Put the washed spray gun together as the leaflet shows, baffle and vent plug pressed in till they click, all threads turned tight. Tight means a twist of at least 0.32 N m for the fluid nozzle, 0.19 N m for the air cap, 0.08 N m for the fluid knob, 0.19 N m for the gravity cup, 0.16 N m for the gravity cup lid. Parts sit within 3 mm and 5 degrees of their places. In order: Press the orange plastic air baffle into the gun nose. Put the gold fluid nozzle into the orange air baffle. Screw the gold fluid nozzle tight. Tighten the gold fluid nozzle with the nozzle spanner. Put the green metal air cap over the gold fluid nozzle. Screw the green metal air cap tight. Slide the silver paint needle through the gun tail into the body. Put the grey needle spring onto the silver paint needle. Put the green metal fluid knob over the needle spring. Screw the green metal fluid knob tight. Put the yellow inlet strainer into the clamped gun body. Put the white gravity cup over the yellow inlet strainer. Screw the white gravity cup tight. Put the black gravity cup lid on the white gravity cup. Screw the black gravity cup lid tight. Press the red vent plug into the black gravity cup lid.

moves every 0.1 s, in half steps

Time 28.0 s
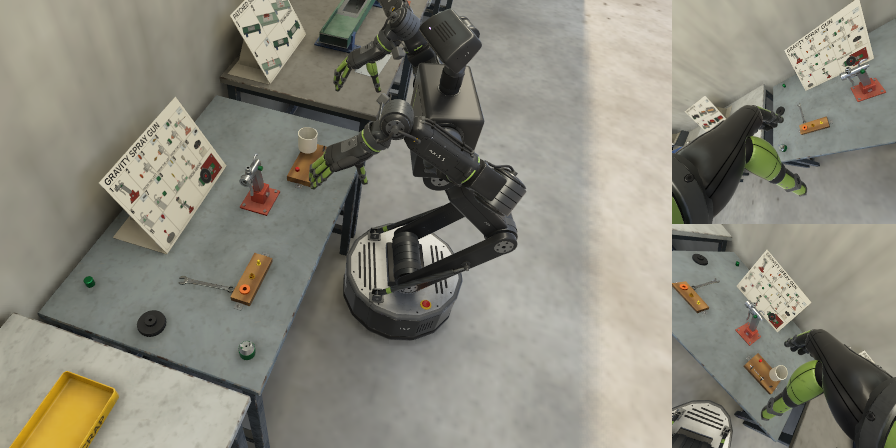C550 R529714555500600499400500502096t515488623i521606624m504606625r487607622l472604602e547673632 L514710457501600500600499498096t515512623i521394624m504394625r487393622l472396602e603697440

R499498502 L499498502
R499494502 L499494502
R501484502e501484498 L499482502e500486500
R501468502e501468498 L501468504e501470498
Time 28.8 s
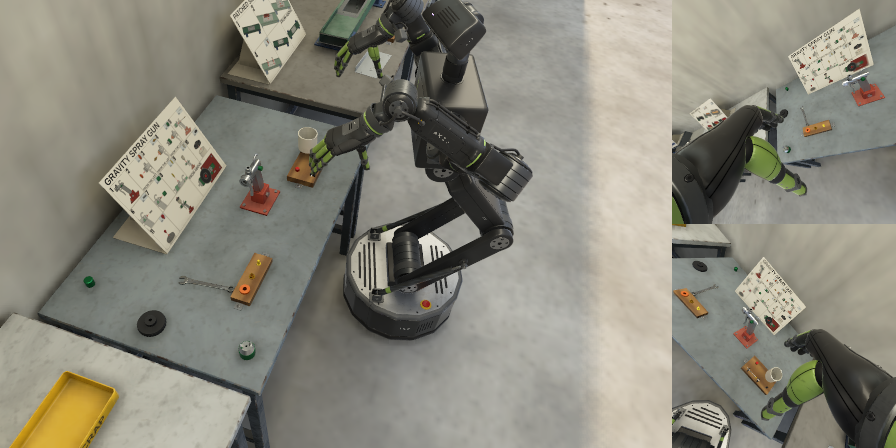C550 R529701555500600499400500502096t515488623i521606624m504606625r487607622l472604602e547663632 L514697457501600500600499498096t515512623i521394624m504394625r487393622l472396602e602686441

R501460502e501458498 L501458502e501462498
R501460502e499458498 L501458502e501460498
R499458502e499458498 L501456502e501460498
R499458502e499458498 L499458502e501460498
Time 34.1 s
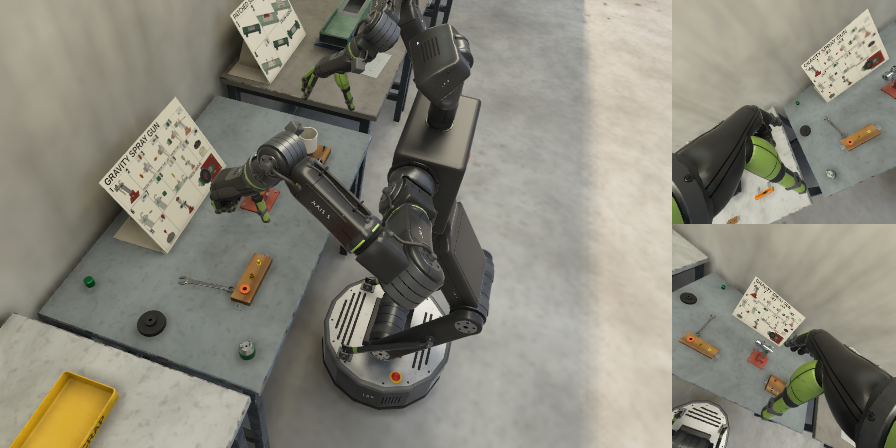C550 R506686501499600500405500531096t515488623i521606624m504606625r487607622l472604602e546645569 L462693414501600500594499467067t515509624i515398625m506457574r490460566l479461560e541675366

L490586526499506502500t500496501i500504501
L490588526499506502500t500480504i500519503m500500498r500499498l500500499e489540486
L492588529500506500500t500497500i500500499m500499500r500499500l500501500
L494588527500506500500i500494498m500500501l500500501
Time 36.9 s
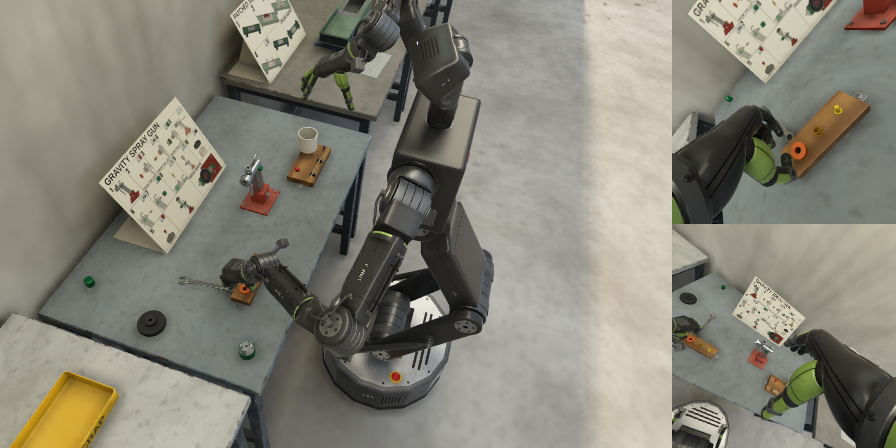C550 R506686501499600500405500531096t515488623i521606624m504606625r487607622l472604602e546645569 L451808444500600500584500445017t517474605i517427612m506456573r490460565l479461559e516737373

L502498501t501485495i503518488m500500497r500500497l500500498
Lt500506501i500497499m500500501r500500501l500500501
hold
Lt499514503r500500502
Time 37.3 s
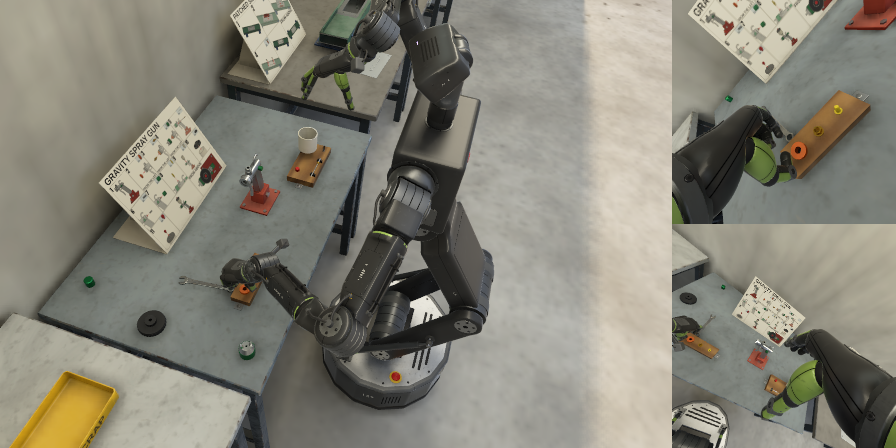C550 R506686501500600500405500531096t515488623i521606624m504606625r487607622l472604602e546645569 L451808444500600500584500445018t517476605i517429607m506456573r490460565l479461559e516737373

Lm500500501
L501500502
L503504503
L505512504
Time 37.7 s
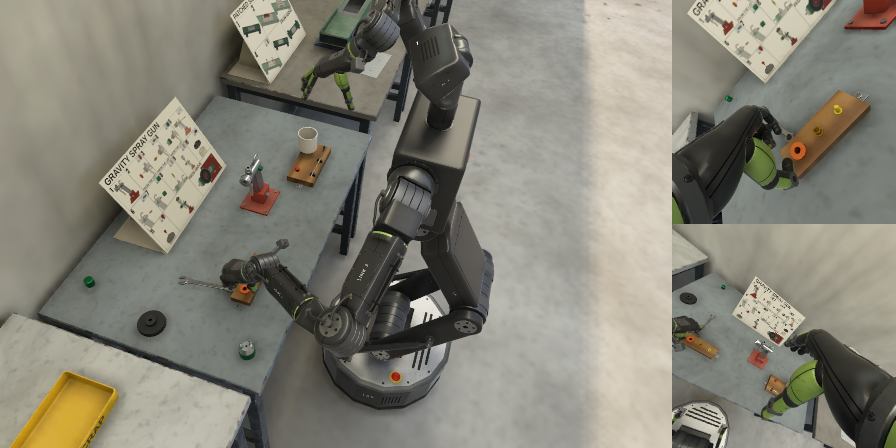C550 R506686501500600500405500531096t515488623i521606624m504606625r487607622l472604602e546645569 L451808444500600500584500445025t516481606i516425608m506456574r490460566l479461560e516738373

L506522502
L506528502
L504528501
L501522502
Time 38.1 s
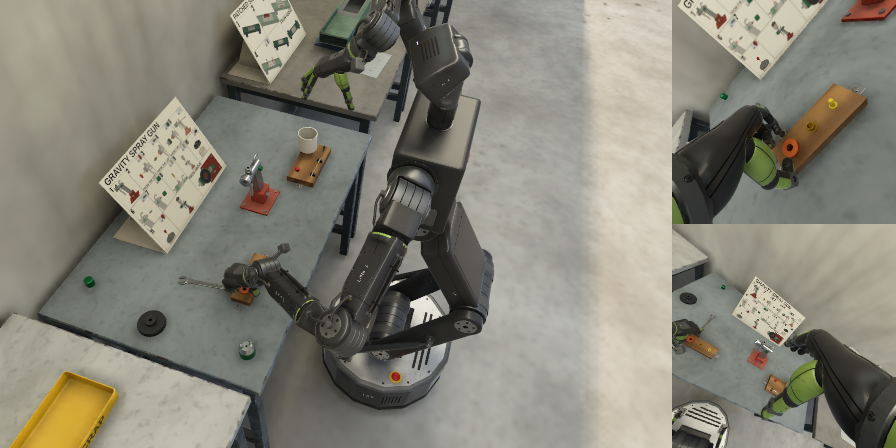C550 R506686501500600500405500531096t515488623i521606624m504606625r487607622l472604602e546645569 L452814444500600500584500445025t516481606i516425608m506456574r490460566l479461560e517741375

L501518502
L502510501
hold
L502498501
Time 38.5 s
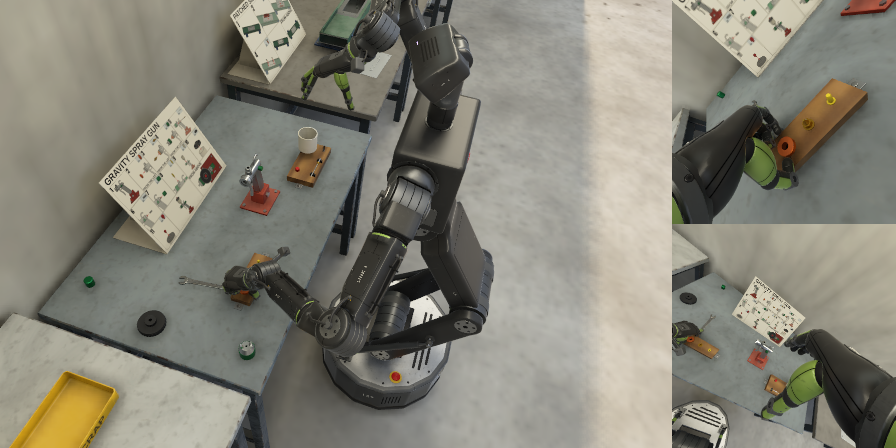C550 R506686501500600500405500531096t515488623i521606624m504606625r487607622l472604602e546645569 L451817444500600500584500445025t516481606i516425608m506456574r490460566l479461560e517743375

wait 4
L503496503
L505494504
hold
hold
hold
Lt501495500i501505500
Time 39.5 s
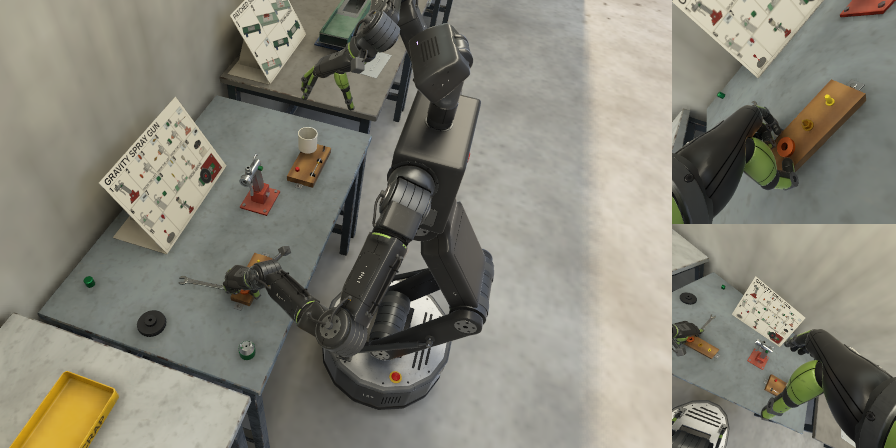C550 R506686501500600500405500531096t515488623i521606624m504606625r487607622l472604602e546645569 L452817445500600500584500445025t516481606i516425608m506456574r490460566l479461560e517743375

hold
Li500505500
Lt500499500i500505500
Li500505500
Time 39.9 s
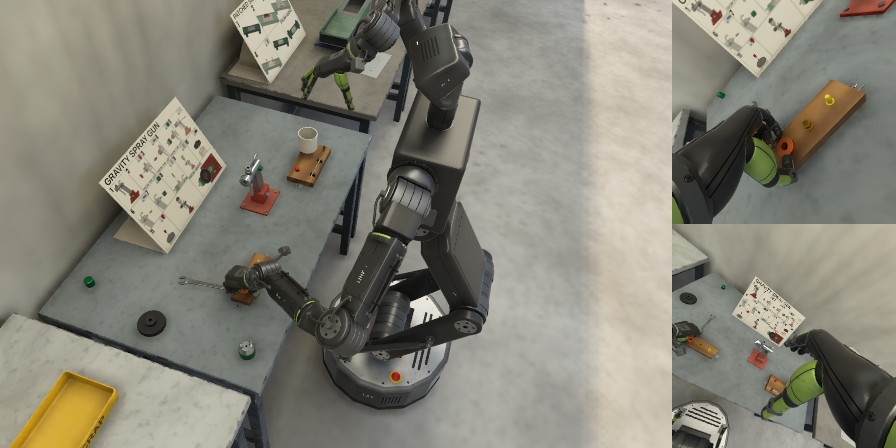C550 R506686501500600500405500531096t515488623i521606624m504606625r487607622l472604602e546645569 L452817445500600500584500445018t517476606i517431608m506456574r490460566l479461560e517743375

Lt500498500i500505500
Lt501496500i501505500
Lt501496500i501505500
Lt500499500i500501500
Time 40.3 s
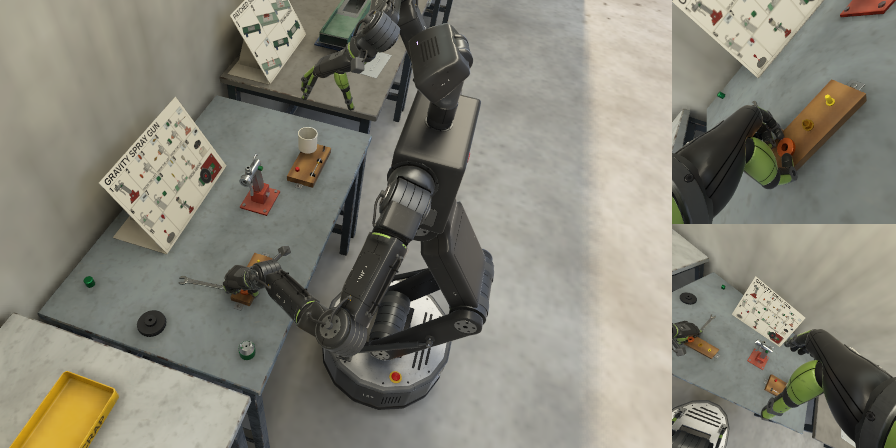C550 R506686501500600500405500531096t515488623i521606624m504606625r487607622l472604602e546645569 L452817445500600500584500445014t517475607i518435608m506456574r490460566l479461560e517743375

L502500501t499498499i500503498m500500499l500500499
Lt500495498i501505497m500500497r500500497l501500497
Lt500494497i501507496
Lm500500497r500500497l501499497
Lm500500497r500500497l501500497
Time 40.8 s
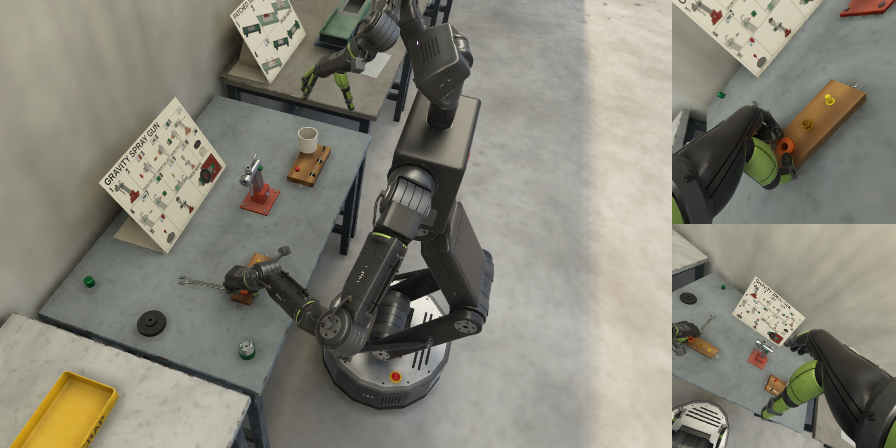C550 R506686501499600500405500531096t515488623i521606624m504606625r487607622l472604602e546645569 L452817445500600500584500445013t517474607i517434608m506456571r490460563l479461557e517743375

Lt500495498m500500497r500500497l500500498
Lm500500497r500500497l500500498
hold
L501496502t500493497i502510496m500500497r500499497l500499498
